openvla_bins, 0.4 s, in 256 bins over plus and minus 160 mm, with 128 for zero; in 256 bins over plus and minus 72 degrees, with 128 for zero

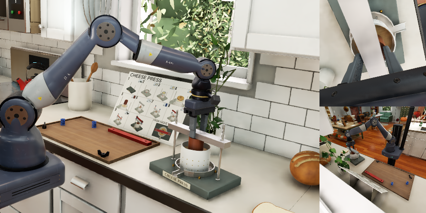R 131 91 1203, -6 97 24, -73 12 -67, 42. Base. Camera 539, 7 -97 -24

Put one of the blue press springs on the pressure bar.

128 122 126 128 128 128 113 128 128 128
